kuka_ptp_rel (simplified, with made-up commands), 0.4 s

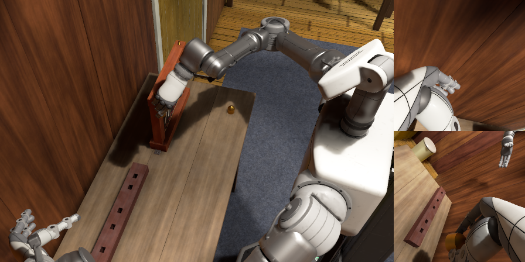R joints 55 55 -50 125 65 -56 -19, 618 -89 307, 46 4 -89, 2 100 5, 14, tips 15 29 134, 18 70 135, 7 49 68, -12 47 60. L joints 31 52 27 104 86 -94 71, 619 436 487, 12 -91 -40, -92 -25 29, 104, tips 9 10 133, 25 -112 135, 7 -113 135, -11 -113 131. Torso joints 799. Base. Camera 155 692 1305, 25 -58 -78, -92 -39 0

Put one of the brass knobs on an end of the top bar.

R: PTP_REL {A1 2.70, A2 1.96, A3 2.69, A4 -2.79, A5 -4.45, A6 -5.35, A7 11.29}
R: GRIP(0.0)
R: SET_thumb({thumb_x 2.0, thumb_y 1.0, thumb_z 0.0})
